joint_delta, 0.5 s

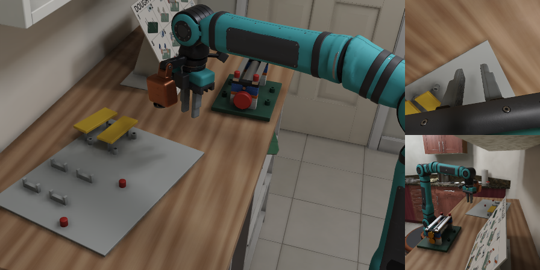R joints 7 -1 96 0 85 -81, 644 -75 125, 0 0 -100, -96 28 0, 26. Camera 91 934 807, 38 -74 -55, -87 -49 6

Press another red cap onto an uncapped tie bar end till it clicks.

R377527509501465616500
